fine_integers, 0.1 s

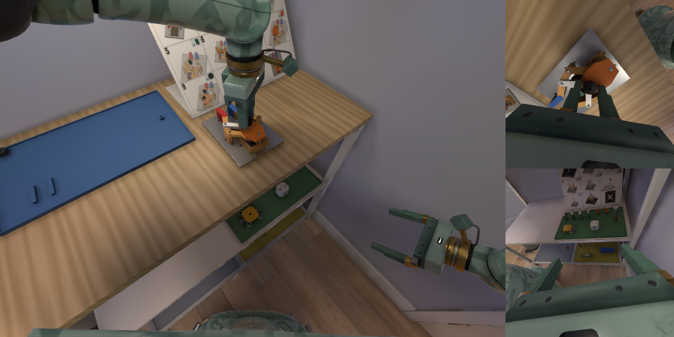R 381 -344 697, 55 65 -52, 77 -64 2, 110. L 574 23 895, -1 0 -100, -95 32 1, 30. Base. Camera 195 1 1234, 57 1 -82, 2 -100 0
38122,-34424,69707,-21997,-10501,-12427,11000,57444,2264,89523,18329,-25445,-44,3028,0,0,0

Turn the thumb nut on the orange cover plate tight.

38109,-34419,69690,-21997,-10502,-12429,11000,57379,2251,89560,18381,-25491,24,28,-3,0,1
